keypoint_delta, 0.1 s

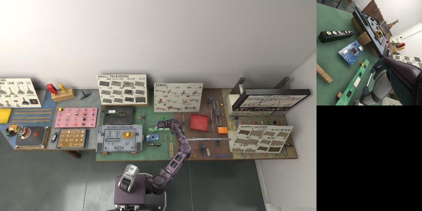R 41 1655 589, -2 97 25, -100 -1 -4, 24, tips 13 14 91, 13 65 91, 5 37 62, -9 34 56, -17 33 50. Base. Camera 2472, 1 90 43, 100 -1 0

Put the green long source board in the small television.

R500534500495500501504500501t500500499i500500500m500500500r500500500l500500500 B500500500
